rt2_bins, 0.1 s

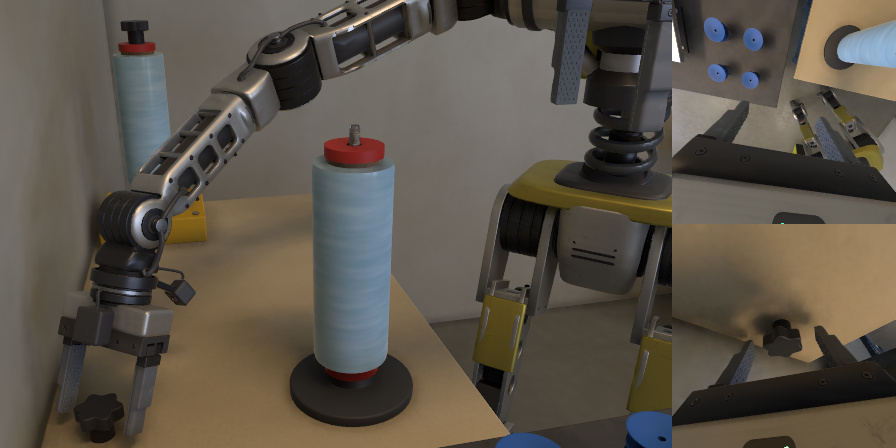R 623 -379 31, 42 6 -91, -15 99 0, 82. L 447 49 382, 0 0 -100, -71 -71 0, 93. Base. Camera 968 138 470, -79 -50 -36, -53 85 0

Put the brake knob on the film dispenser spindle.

0 128 128 128 128 128 128 157 128 128 128 128 128 128 39 128 128 128
